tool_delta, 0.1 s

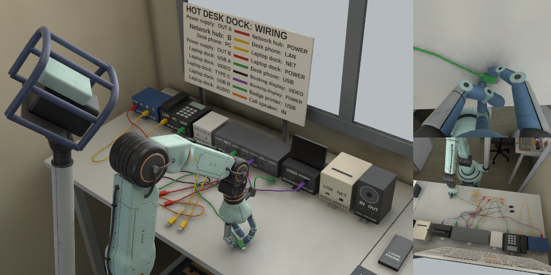R 15 1163 1109, 4 100 -8, 40 -9 -91, 31, tips 0 28 102, 18 10 147, -18 10 147. Base. Camera 1179, -4 58 81, 100 7 0

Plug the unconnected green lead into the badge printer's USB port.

R500500500500500500497i496498500m504498500 B500500500
